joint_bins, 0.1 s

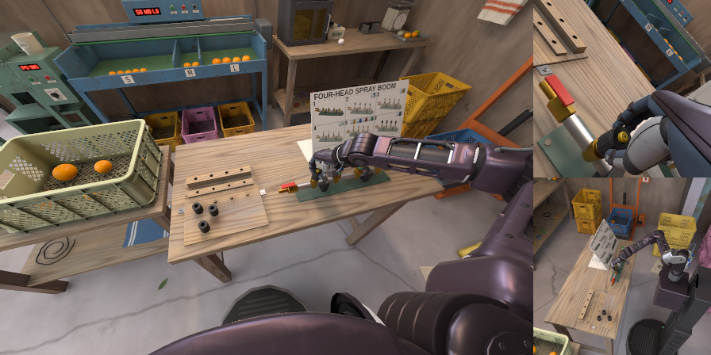R joints 96 70 -116 115 60 -40 38, 478 -247 105, -1 -1 -100, 94 35 -1, 22, tips 12 22 104, 20 57 105, 5 57 105, -8 34 49, -18 34 44. Torso joints 668. Base. Head -9 52. Camera 125 -15 574, 61 -10 -79, -16 -99 0

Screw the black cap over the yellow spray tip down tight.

122 121 135 135 110 97 177 24 128 128 128 128 128 128 128 128 128 128 129 127 128 128 128 128 128 128 128 128 128
